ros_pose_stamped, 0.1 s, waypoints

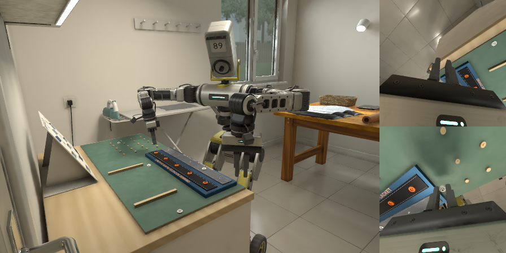R 335 -265 867, -10 8 -99, -62 -78 0, 16. L 555 335 931, 0 0 -100, 37 -93 0, 14. Base. Camera 1158 608 1245, -77 -59 -25, -60 80 -4
right_pose: {position: {x: 0.3352, y: -0.2652, z: 0.8674}, orientation: {x: -0.942, y: 0.331, z: 0.058, w: 0.020}}
right_gripper: {position: 0.0160}
left_pose: {position: {x: 0.5550, y: 0.3349, z: 0.9309}, orientation: {x: 0.982, y: 0.188, z: -0.001, w: 0.001}}
left_gripper: {position: 0.0137}
base: {forward: 0.0000, left: 0.0000, turn_left: 0.000}

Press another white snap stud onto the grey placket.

right_pose: {position: {x: 0.3366, y: -0.2235, z: 0.8754}, orientation: {x: -0.941, y: 0.332, z: 0.058, w: 0.021}}
right_gripper: {position: 0.0003}
left_pose: {position: {x: 0.5552, y: 0.3350, z: 0.9306}, orientation: {x: 0.981, y: 0.192, z: 0.000, w: 0.000}}
